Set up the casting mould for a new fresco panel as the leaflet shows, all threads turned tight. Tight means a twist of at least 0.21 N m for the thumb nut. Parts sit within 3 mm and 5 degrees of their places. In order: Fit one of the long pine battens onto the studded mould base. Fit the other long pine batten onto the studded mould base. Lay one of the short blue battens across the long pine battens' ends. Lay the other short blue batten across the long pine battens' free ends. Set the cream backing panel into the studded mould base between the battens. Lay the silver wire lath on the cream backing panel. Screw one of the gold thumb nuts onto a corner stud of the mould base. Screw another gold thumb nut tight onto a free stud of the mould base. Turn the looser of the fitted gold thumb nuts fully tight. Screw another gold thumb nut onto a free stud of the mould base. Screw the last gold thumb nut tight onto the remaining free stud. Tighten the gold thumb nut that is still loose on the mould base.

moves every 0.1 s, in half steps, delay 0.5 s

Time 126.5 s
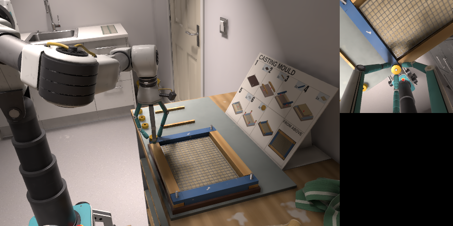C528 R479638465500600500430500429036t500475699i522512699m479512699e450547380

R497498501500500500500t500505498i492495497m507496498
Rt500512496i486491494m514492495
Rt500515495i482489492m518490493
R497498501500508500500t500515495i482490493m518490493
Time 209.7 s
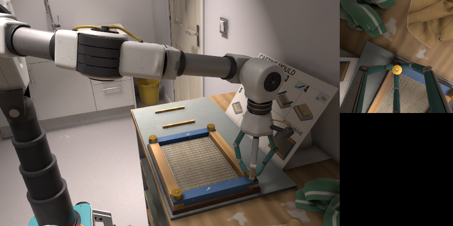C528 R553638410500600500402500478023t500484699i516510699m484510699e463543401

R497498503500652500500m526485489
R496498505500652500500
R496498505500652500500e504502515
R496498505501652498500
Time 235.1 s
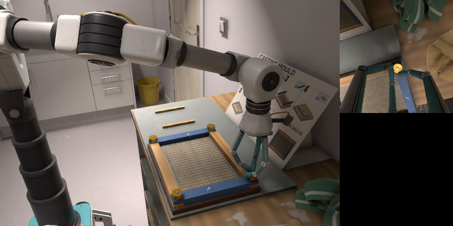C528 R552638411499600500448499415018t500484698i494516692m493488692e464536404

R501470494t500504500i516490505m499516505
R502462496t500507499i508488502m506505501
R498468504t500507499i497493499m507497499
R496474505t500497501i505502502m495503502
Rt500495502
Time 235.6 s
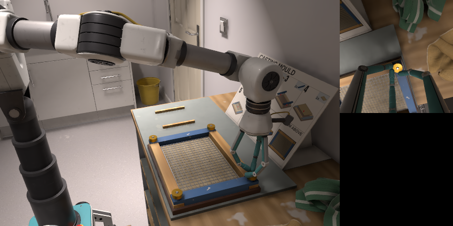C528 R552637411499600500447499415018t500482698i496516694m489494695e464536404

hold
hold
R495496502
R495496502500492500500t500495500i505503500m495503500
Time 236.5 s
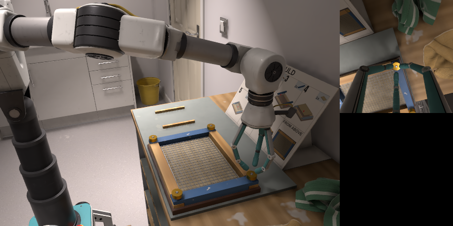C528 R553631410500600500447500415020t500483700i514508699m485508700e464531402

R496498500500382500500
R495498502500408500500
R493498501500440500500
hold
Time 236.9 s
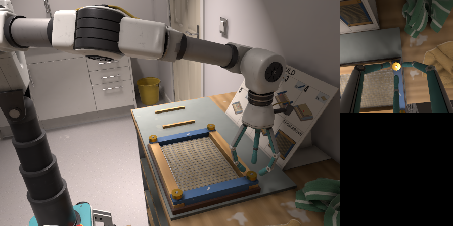C528 R553632410500600500471500404041t500473700i523514699m477514700e463532402

R495496502500488500500
hold
hold
hold
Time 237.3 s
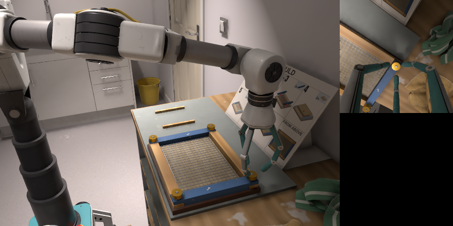C528 R553632410500600500538500408042t500472700i523514699m476514700e463534401

R497504503t500502499i497498499m503498499
R497514503t500507498i492495498m508495498
R495526502t500502500i498499500m502499500
R496530500t500505500i494497499m506497499
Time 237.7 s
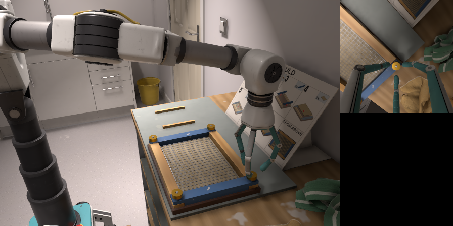C528 R552632410500600500551500414042t500472700i523514699m476514700e463534400

R496524500t500501501i499499501m501499501
R496512500t500503501i498499501m503498501
Rt500499501i498499501m498501501
R495498502t500507498i492495497m509495497
Rt500512495i486492494m515491494
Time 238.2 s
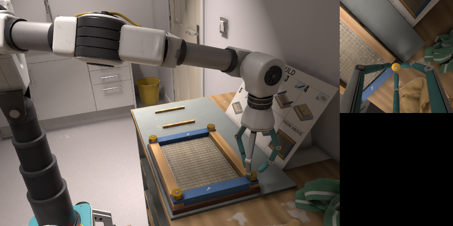C528 R553635410500600500551500414030t500477698i518511698m482511698e463536401

Rt500509497i490494496m511494496
Rt500510497i487493495m513492495
R495496502501508498500t500514496i483490494m517489494e506500511
R495496502501546498500
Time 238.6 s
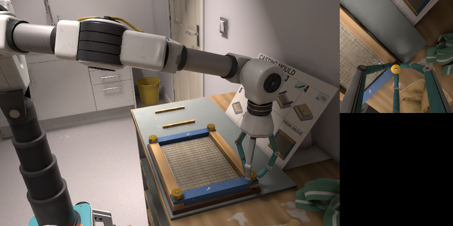C528 R553638410500600500550500414027t500479700i516510699m483510700e464538402

R495496502500584500500m516489494
R497496503500580500500t500516495i480489492m517486492
Rt500518494i474490490m518483491
Rt500520493i469492488m518481490
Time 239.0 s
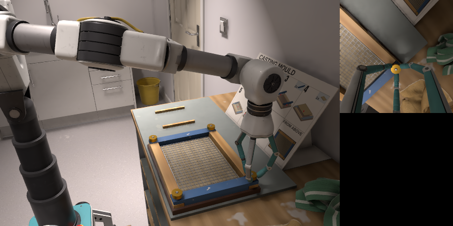C528 R553638410500600500550500414023t500481698i515509698m485509698e464538402

Rt500517495i475496492m516481492
Rt500518494i473495490m519479490
R495496502498504499500t500519494i472495489m521478489
R495496502498518499500i471495489m520477489
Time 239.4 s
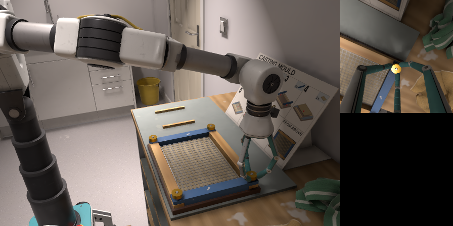C528 R552638410500600500515500401023t500481698i517505699m488511698e464537403

R495494502500532500500i471496489
R495494502500530500500m520476489
Ri470498489m519474489
hold
Ri469500489m517472488
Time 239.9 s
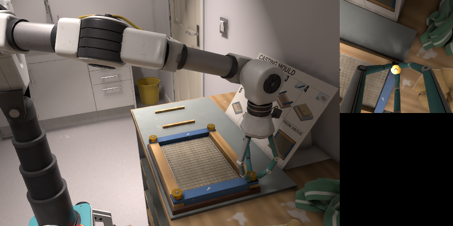C528 R553638410500600500511500401022t500481698i516505698m487512698e464537403

Ri469501489m517471488
R493496501501506498500i468502489
R493496501501520498500
R493496501500534500500t501518494i468503489m517470488
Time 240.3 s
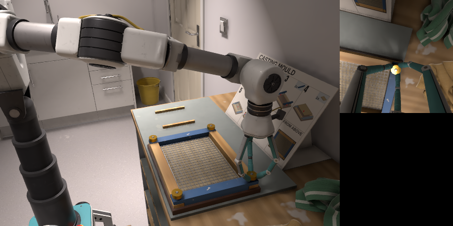C528 R553638410500600500497500400022t500482698i516504698m487513698e464537403

R493494501500530500500t501518494i467504489m516469488e507504514
R493496501500520500500
hold
hold
hold
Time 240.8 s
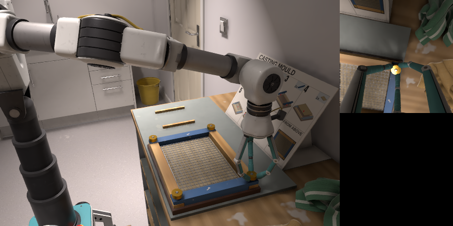C528 R553638410500600500491500400021t500482698i516504698m487512698e464536402

R493494501t501513496i477498492m517481491
Rt500504499i492501498m504492498
Rt500499500i500501500m499500500
Rt500499500i500502500m498500500
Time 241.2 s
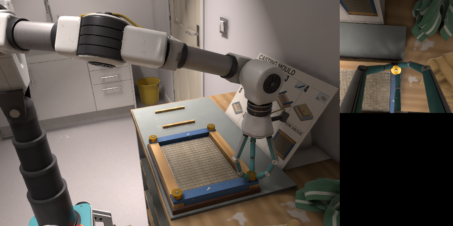C528 R553638410500600500481500402022t500482698i516502698m487513698e464536403

Rt500499500i500503500m497500500
Rt500498500i501503500
Rt500494500i505506500m494502500
Rt500493501i506509501m494501501
Rt500496501i504507501m494500501
Ri501504501
Rm498499500
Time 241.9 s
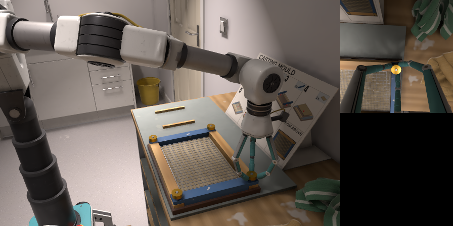C528 R553638410500600500480500402027t500480698i519503698m485514699e464536403

Rt500499500i500501500
R495494502
R495486502500496500500
R491476500500490500500
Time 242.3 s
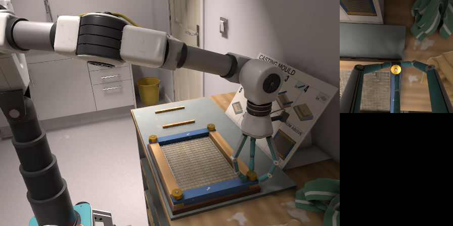C528 R553638410500600500479500402041t500473699i524512699m478514700e464536403

R479468497500468500500
R467466491498442499500
R449472486498408499500e471476434
R435484483500382500500e463480428
R427492482500366500500e458484424
R425496481500360500500
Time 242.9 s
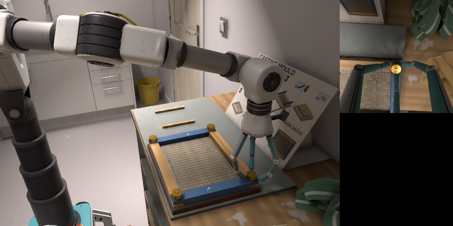C528 R552637410500600500482500402042t500472699i524513699m477514699e464535402

R428494480500358500500
R428494480499358502500
R427496482499358502500e451506440
R427496482499358502500e453502445
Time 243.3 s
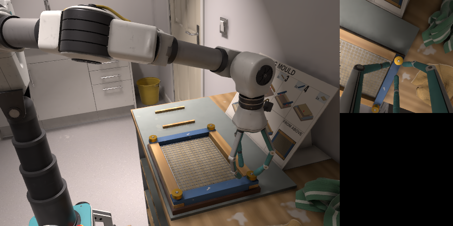C528 R546633408500600499527499404042t500472699i524513699m477514699e459530391

R425496481499358502500e448502445
R425494481499358502500e447506447
R425496481499356502500e447506452
R427496482499356502500e447508453
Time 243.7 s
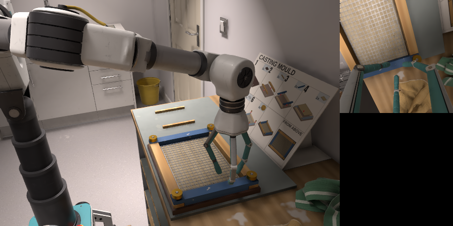C528 R534632404501600500590499456042t500472699i524513699m477514699e449529378

R427498482499356502500e444510454
R428498480499358502500e441514455
R430496481499362502500e443512461
R433496483500370500500e445512466
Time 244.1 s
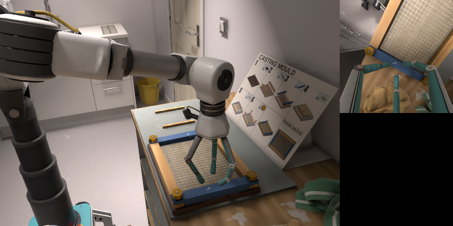C528 R521632401501600500593500537042t500472699i524513699m477514699e440529367

R448496489500396500500
R462496491500426500500
R478498496499458502500
hold
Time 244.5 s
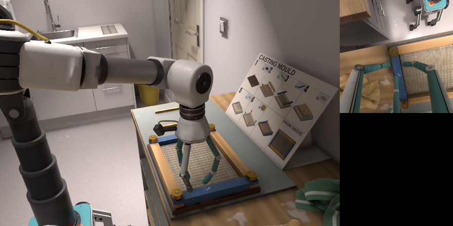C528 R509632397501600499533500594042t500472699i524513699m477514699e430531359

hold
hold
hold
hold
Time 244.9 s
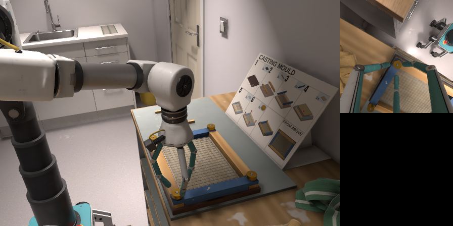C528 R500632395501600500469500595042t500472699i524513699m477514699e421532354

hold
R499498502
R501498503
hold
hold
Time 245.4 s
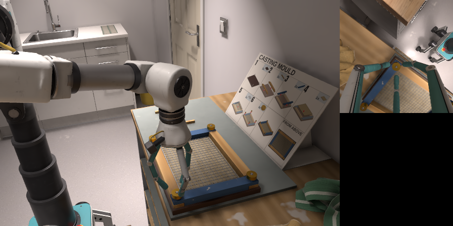C528 R499632394500600500461500592042t500472699i524513699m477514699e421533353

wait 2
R497506501t500501500i498499500m502498500
R497514501t500506499i491495498m509495498
R496526500t500501500i498499500m502499500
R497530501t500507499i492496498m508496498
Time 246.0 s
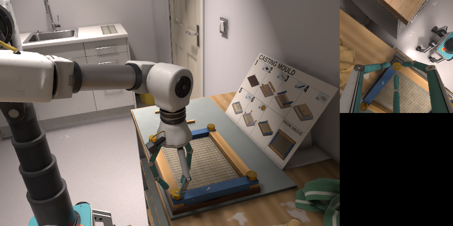C528 R499632394500600500461500592042t500472699i524513699m477514699e421533353

R497524501t500500501i500500501m500500501
R497514501t500503501i498499501m502498501
Rt500503501i502501501m498501501
Rt500505500i501501500
Rt500505498i492496497m508496497
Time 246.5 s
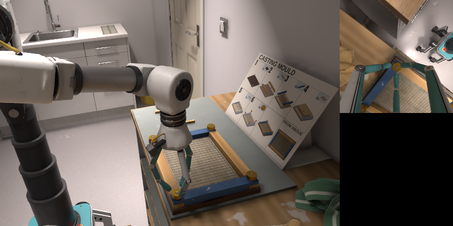C528 R499635394500600500461500592031t500476699i518510698m482511698e422533354

Rt500512495i481489493m519489493
Rt500515494i478487492m522487492
R497496503500506500500t500517494i476486491m524487491
R497496503500540500500i475486490m524487490
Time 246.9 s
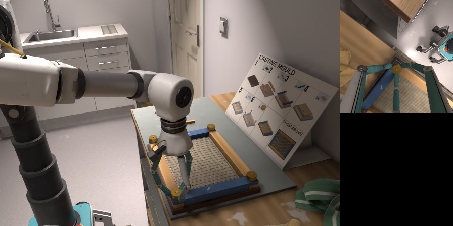C528 R499638394500600500461500592028t500480700i518510700m483510700e423533354

R496496500500582500500t500517494m524487490
R496496500500612500500i474487490
R495496502500624500500
R497496503500626500500i473486489m524486490
R497496503498626499500
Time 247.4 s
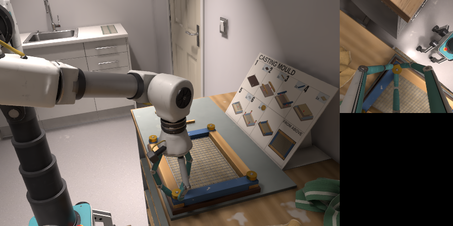C528 R499638394500600500463500593022t500483698i517509699m485508699e423533354

R497496503498626499500
R497496503498626499500
R498496504500626500500
R499496502501620498500
